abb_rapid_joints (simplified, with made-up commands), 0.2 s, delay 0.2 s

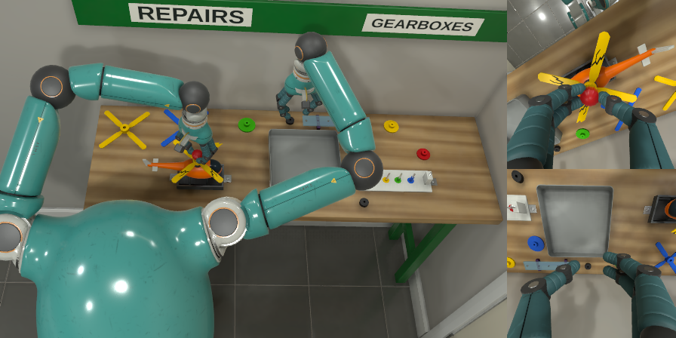R joints 150 109 -93 102 110 -110 -64, 424 -440 201, 0 0 -100, 0 100 0, 33, tips 0 -26 145, 12 25 146, -12 25 146. L joints 158 19 -92 87 -53 77 148, 348 -172 131, 0 0 -100, 59 81 0, 17, tips 0 17 144, 12 -17 146, -12 -18 146. Torso joints 323. Base. Camera -440 -170 1342, 51 -10 -85, -9 -99 7
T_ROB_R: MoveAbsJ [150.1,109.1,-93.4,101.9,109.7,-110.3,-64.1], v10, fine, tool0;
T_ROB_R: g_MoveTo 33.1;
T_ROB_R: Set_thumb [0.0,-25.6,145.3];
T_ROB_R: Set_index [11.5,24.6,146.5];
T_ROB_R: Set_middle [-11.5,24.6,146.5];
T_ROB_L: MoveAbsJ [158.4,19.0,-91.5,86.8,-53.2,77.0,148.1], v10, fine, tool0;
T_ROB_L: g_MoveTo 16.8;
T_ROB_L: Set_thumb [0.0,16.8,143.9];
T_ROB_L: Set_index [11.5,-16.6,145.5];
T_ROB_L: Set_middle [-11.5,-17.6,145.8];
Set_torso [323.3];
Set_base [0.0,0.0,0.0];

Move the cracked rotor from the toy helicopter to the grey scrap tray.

T_ROB_R: MoveAbsJ [150.1,109.1,-93.1,103.1,110.2,-110.1,-64.3], v30, fine, tool0;
T_ROB_R: g_MoveTo 33.4;
T_ROB_R: Set_thumb [0.0,-25.9,145.4];
T_ROB_R: Set_index [11.5,24.7,146.3];
T_ROB_R: Set_middle [-11.5,24.7,146.3];
T_ROB_L: MoveAbsJ [158.8,19.1,-91.4,86.5,-52.7,77.4,148.9], v20, fine, tool0;
T_ROB_L: g_MoveTo 2.2;
T_ROB_L: Set_thumb [0.0,-8.8,131.1];
T_ROB_L: Set_index [11.5,3.9,137.3];
T_ROB_L: Set_middle [-11.5,4.4,136.7];
Set_base [-0.1,0.0,0.0];
